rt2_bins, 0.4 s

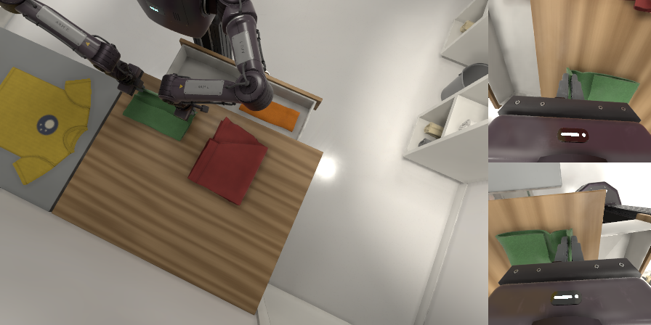R 331 -105 884, -14 0 -99, -99 1 14, 7. L 334 141 884, -15 0 -99, 99 -1 -15, 5. Base. Camera 651 517 2011, -18 -8 -98, -41 91 0

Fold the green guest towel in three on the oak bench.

0 161 123 141 128 182 128 250 161 124 141 130 182 128 250 128 128 128
